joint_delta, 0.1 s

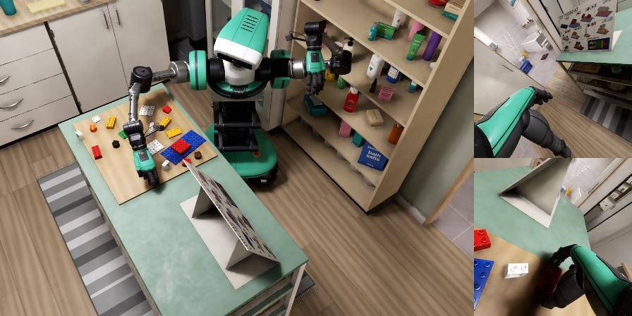R joints -36 122 60 67 117 -59 -18, 686 -386 32, 0 0 -100, 93 36 0, 68, tips 15 4 125, 24 88 126, 6 87 125, -10 40 66, -21 39 59. L joints 156 61 -70 103 99 -115 44, 426 280 280, 1 0 -100, -100 0 -1, 96, tips 15 12 123, 21 -106 124, 4 -106 125, -13 -107 122, -28 -104 102. Torso joints 74. Base. Camera 1725 -118 1412, -63 5 -78, 6 100 1

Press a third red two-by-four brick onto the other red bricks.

R500500500500500500500494t500502500i500496500m500495500r500500500l500500500 Lt500500500 B500500500
